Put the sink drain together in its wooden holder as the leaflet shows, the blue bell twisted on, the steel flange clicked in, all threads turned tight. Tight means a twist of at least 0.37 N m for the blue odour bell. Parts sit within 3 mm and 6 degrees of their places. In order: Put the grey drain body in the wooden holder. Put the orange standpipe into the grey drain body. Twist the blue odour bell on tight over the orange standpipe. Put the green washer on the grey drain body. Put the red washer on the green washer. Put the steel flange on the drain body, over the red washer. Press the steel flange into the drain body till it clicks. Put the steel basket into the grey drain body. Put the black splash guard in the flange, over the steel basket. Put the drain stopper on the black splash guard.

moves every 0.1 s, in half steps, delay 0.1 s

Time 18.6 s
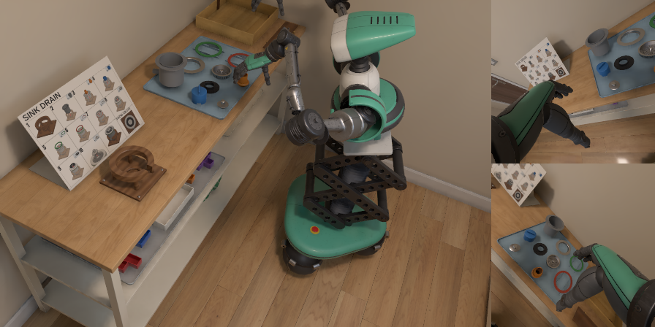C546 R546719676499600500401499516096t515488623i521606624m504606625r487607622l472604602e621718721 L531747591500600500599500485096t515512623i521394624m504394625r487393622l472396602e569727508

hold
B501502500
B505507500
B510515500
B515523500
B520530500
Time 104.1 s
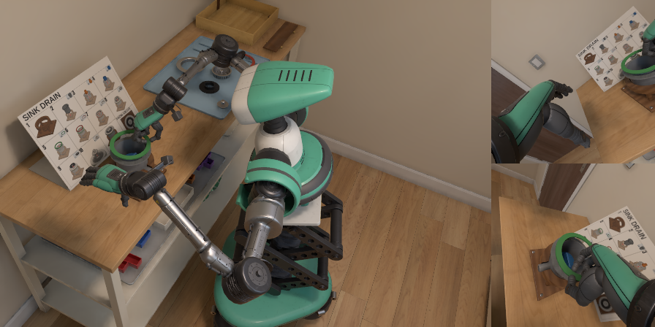C546 R443770525502600499406502465003t518533607i519557608m506545562r490543555l478542551e502731611 L431744448471594518581534452096t515512623i521394624m504394625r487393622l472396602e525747387

R496512497500500487500
R503508501
R505504502500502500500
R505504502500500504500
R505504502500500504500
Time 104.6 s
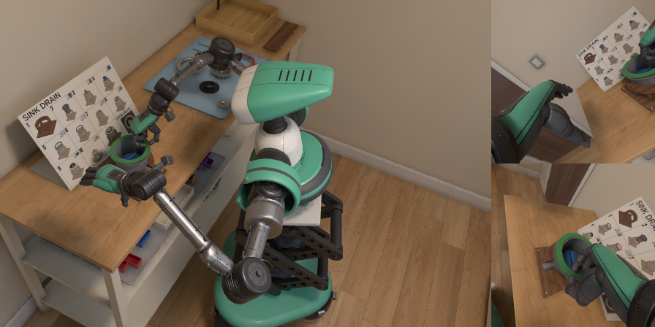C546 R443773524512599498407511465003t518533607i519556608m506545562r490543555l478542551e500732609 L431744448471594518581534452096t515512623i521394624m504394625r487393622l472396602e525747387

R505502502
hold
hold
hold
hold
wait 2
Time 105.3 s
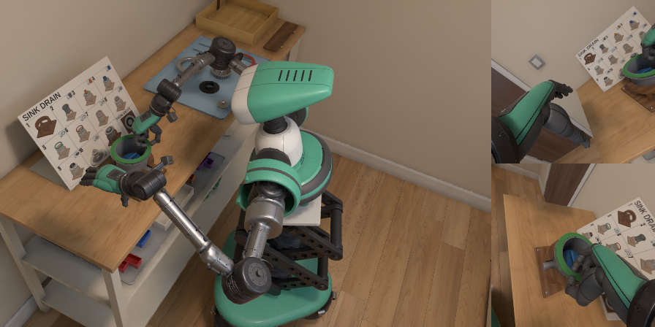C546 R444774525510599498407509465003t518533607i519556608m506545562r490543555l478542551e501732610 L431744448471594518581534452096t515512623i521394624m504394625r487393622l472396602e525747387

hold
Rt500502499i500497499
Rt501500500i500499500
Rt500499500i500501500
Rt500498500i500502500
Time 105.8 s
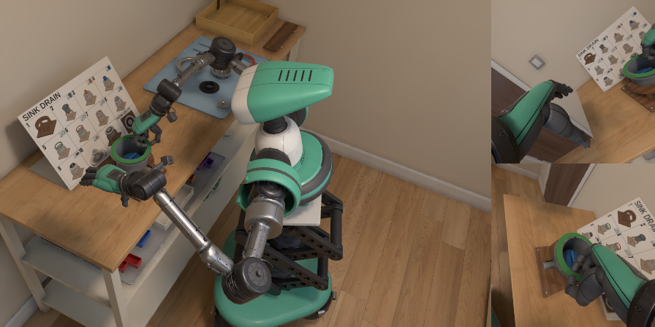C546 R444774524510599498407509465003t518533607i519557608m506545562r490543555l478542551e501732610 L431744448471594518581534452096t515512623i521394624m504394625r487393622l472396602e525747387

Rt500497500i500503500
Rt500496500i500503500
Rt499498500i499505500m500499504r500500503l500499503
R502500499t499500499m500498507r500499504
Ri499503499m500499509r500498507l501498506
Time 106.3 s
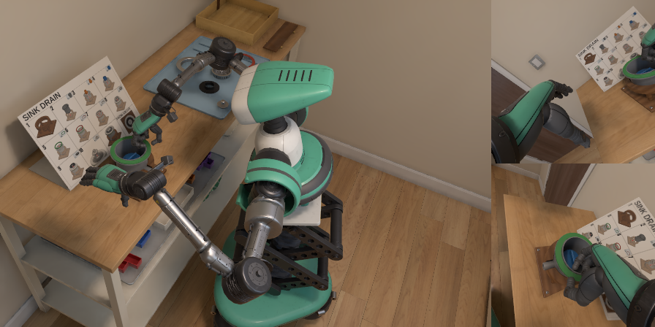C546 R444774525510599498407509465009t518529607i518562608m506544564r490542557l478541552e501732610 L431744448471594518581534452096t515512623i521394624m504394625r487393622l472396602e525747387

Rr500499504l501499503
R501494502m500500505
R501486502m500500502r500500502l500500502
R500476500m500500502
R500470500r500500502
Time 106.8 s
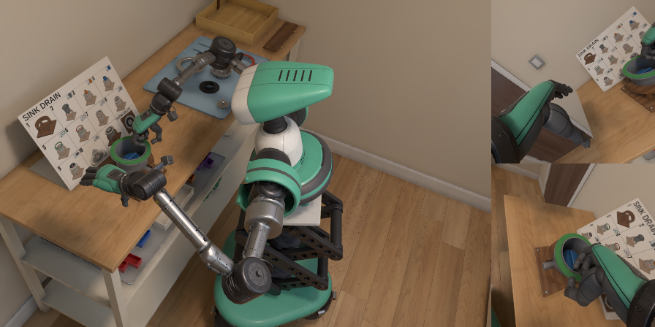C546 R444772525510600498407509465009t517530606i518564608m506543573r490541563l478540557e501732610 L431744448471594518581534452096t515512623i521394624m504394625r487393622l472396602e525747387

R500474500r500500502l501500502
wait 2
Rr500499501
hold
R504498503t500497500i500503500
R511498519500502500500t500496500i500504500e516496519
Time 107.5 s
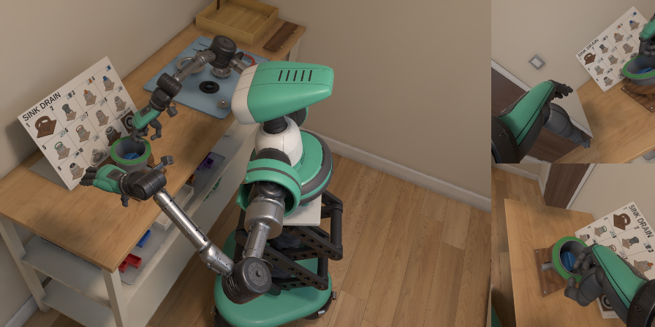C546 R444768525510599498407509465009t517530606i518564608m506543574r490540566l479539559e501731609 L431744448471594518581534452096t515512623i521394624m504394625r487393622l472396602e525747387

R522498542500506500500e531498538
R537500569500510500500e549502556
R547498589501512502500
R552500599501512502500
R553498603501512502500
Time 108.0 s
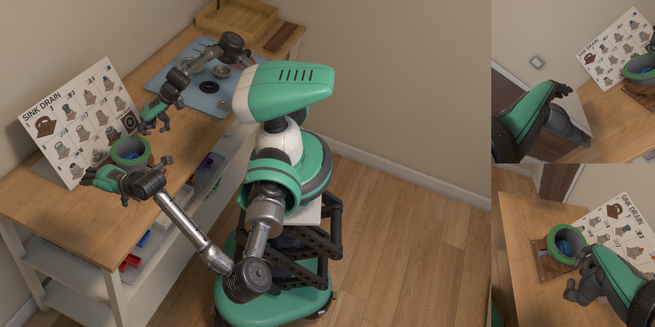C546 R451768537509600498405508471015t517526606i518568608m506543574r490540566l479539559e510731619 L431744448471594518581534452096t515512623i521394624m504394625r487393622l472396602e525746386

R554500605500512500500
R556498604500512500500
R556500604502512499500
R554500605502514499500
R554504605502514499500
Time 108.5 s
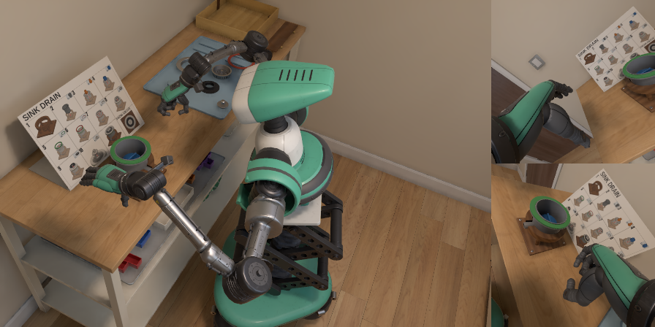C546 R464768563507600497402506481015t517526606i518568608m506543574r490540566l479539559e534738636 L431744448471594518581534452096t515512623i521394624m504394625r487393622l472396602e525746386

R554506605502512499500
R554512605502512499500
R554514605501512502500
R555520602501514502500e616542491
R555522602503512501500e607544482
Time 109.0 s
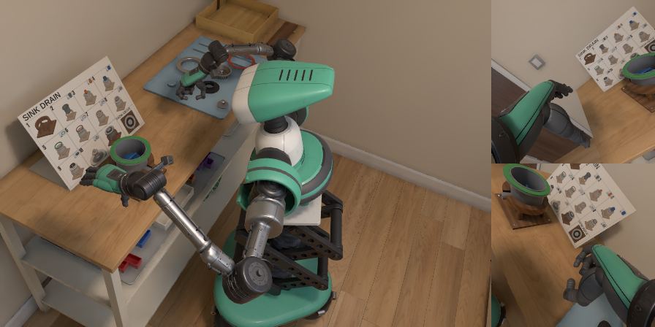C546 R477771589506600497400505493015t517526606i518568608m506543574r490540566l479539559e564747640 L431744448471594518581534452096t515512623i521394624m504394625r487393622l472396602e525746386

R553524601502512499500e598544473
R553522601502512499500e590536466
R554524600502514499500e582534463
R554522600503514501500e574530460
R553522601503512501500e565526460
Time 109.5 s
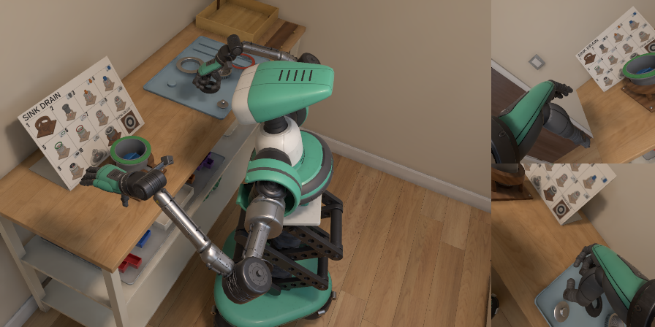C546 R491777615504600497400505504015t517526606i518568608m506543574r490540566l479539559e589758633 L431744448471594518581534452096t515512623i521394624m504394625r487393622l472396602e525747387

R553524601503512501500e554522461
R553524601500512500500e545520465
R553524601500514500500e536516469
R553522601503514501500e530512475
R554524600503512501500e523510478
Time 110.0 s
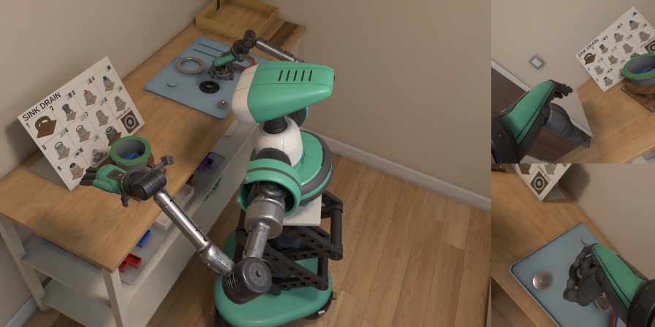C546 R504783641503600497401503515015t517526606i518568608m506543574r490540566l479539559e603764624 L431744448471594518581534452096t515512623i521394624m504394625r487393622l472396602e525747387

R554524600503512501500e514510482
R553524601503512501500e508510489
R553522601503514501500
R553522601503514501500
R553524601503514501500
